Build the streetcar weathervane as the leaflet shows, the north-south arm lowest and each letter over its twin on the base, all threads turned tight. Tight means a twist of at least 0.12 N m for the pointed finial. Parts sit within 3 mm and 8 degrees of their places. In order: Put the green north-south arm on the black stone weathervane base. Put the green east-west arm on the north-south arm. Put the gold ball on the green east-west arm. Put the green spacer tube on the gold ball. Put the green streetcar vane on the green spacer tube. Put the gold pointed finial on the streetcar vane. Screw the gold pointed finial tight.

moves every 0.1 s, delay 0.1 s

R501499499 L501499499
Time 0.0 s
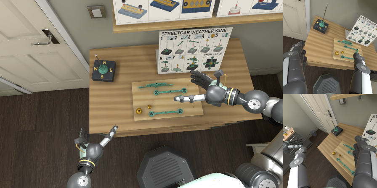C573 R541661308421548538557535574126t500425645i523574647m500574647r477574647e662663282 L449692268509560579595470512126t500576645i523426647m500426647r477426647e412669146

Li500498499r500498499
Li500490495r500490495
Li500486493r500486493
Li500480489r500480489
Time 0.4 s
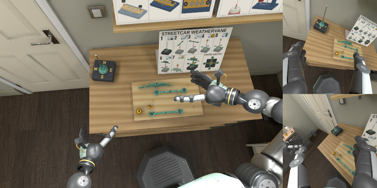C573 R541661308421548538557535574126t500425645i523574647m500574647r477574647e662663282 L449692268509560579595470512126t500576645i523421644m500426647r477421644e412670147

Li500484491r500484491
Li500487491r500487491
Li500491492r500491492
hold
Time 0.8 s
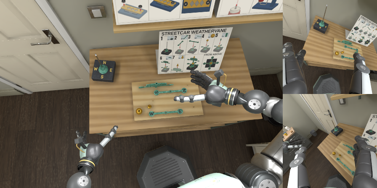C573 R541661308421548538557535574126t500425645i523574647m500574647r477574647e662663282 L449692268509560579595470512126t500576645i523403634m500426647r477403634e412670147

hold
L501495500499499496500t500496500m500504500
L502489501497497491500t500493500m500508500
L506489506493495484500t500490500i500499500m500510500r500499500e486527544
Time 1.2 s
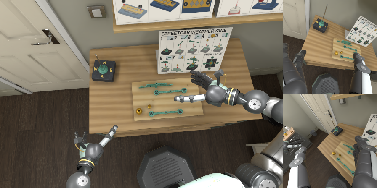C573 R541661307421548538557535574126t500425645i523574647m500574647r477574647e662663282 L449691268510561579593466514126t500574645i523398629m500428647r477398629e412670148

L512495511488494478500t500489500m500511500e486526558
L519504516484492476500t500490500m500504500e489513562
L524511518482491478500m500504500e495502557
L529514519479490480500t500501500m500503500e499492556
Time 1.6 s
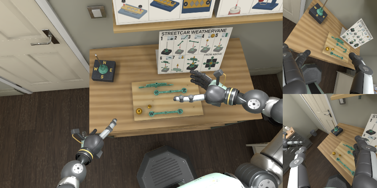C573 R541661308421548538557535574126t500425645i523574647m500574647r477574647e662663282 L454690273522568570579445528107t500563646i523397628m500439647r477397628e407679169

L532517519477490483500t500501500e503482554
L534515518476490488500t500500499e508468553
L534510515476490493500t500500499m500502500e512460550
L536508513476489496500t500490501i500502502m500516501r500502502e520456552
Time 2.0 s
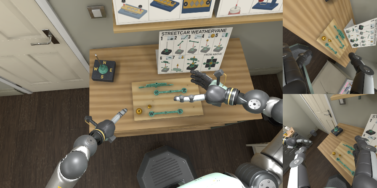C573 R541661308421548538557535574126t500425645i523574647m500574647r477574647e662663282 L470698282532583545556445562103t500562645i523397629m500441647r477397629e408671192

L545507515476487499500t500499500i500501500m500501500r500501500e531451559
L552507518476485502500t500494501m500507501e544447563
L556509521479483502500t500502499i500499499m500492499r500499499e552449558
L555513525484481501500i500496496r500496496e552459546
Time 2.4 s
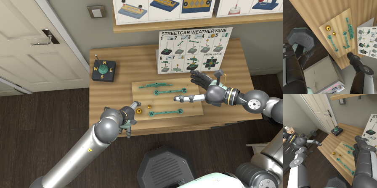C573 R541661308421548538557535574126t500425645i523574647m500574647r477574647e662663282 L489702289526595519539472587092t500558646i523401632m500448648r477401632e421650216

L550518528489480497500i500496496m500494499r500496496e546474537
L545523531493479493500i500496496r500496496e535496534
L540526532495480489500i500498498r500497498e523518533
L539530534495479487500r500498498
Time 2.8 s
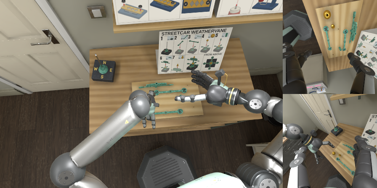C573 R542661308421548538557535574126t500425645i523574647m500574647r477574647e662663282 L511711302526596511510486599099t500559645i523401632m500442647r477401632e441638234

L537533535494479485500r500496497e514543532
L535534535493480484500r500498498e514548529
L533538535492479483500r500499499e515549525
L530538532491480484500
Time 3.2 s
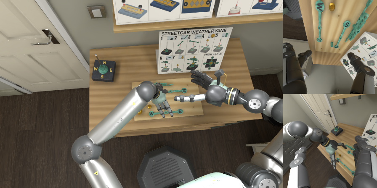C573 R542661308421548538557535574126t500425645i523574647m500574647r477574647e662663282 L528726317542590511477499597100t500559645i523401633m500442647r477398629e449654248

L523537526490483486500i500497498r500498498
L516532518491486490500
L509524510493490494500i500496496
L504517505495493496500
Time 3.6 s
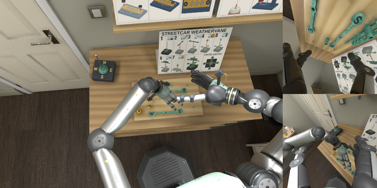C573 R542661308421548538557535574126t500425645i523574647m500574647r477574647e662663282 L538741327554584510456518588100t500559645i523400631m500442647r477399631e457670255

L501509501497496498500i500498498
hold
hold
L499499499
hold
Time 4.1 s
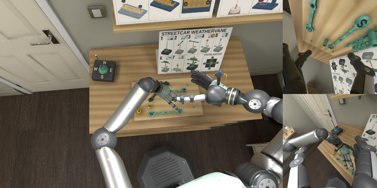C573 R542661308421548538557535574126t500425645i523574647m500574647r477574647e662663282 L538744328555583509452523585100t500559645i523397629m500442647r477399631e459674257

L499501499
L499507499
L499516499
L499526499
L499532499
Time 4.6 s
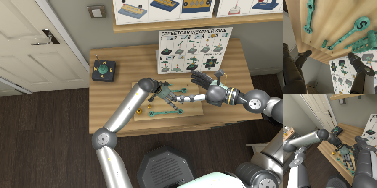C573 R542661308421548538557535574126t500425645i523574647m500574647r477574647e662663282 L538748329555583509452523585100t500559645i523397629m500442647r477399631e459676257

L500529498
L499522499
L499515499
L500509498
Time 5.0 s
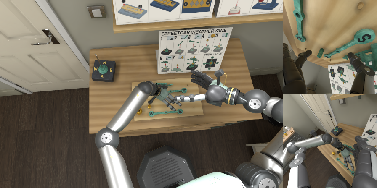C573 R542661308421548538557535574126t500425645i523574647m500574647r477574647e662663282 L538761329555583509452523585100t500559645i523397629m500442647r477399631e461683257

L500504498
hold
hold
hold
hold
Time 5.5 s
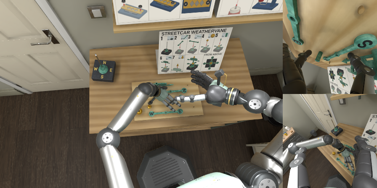C573 R542661308421548538557535574126t500425645i523574647m500574647r477574647e662663282 L538763329555583509452522585100t500559645i523397629m500442647r477399631e461685257

L499498498
L499497497
hold
L499499498
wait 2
L500500497
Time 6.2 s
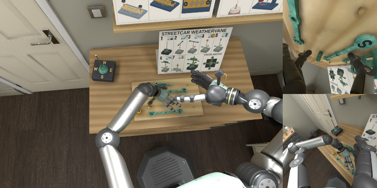C573 R542661308421548538557535574126t500425645i523574647m500574647r477574647e662663282 L538763328555583509452522585100t500559645i523397629m500442647r477399631e461685257

L500501495
L500501492
L500500489
L501500484
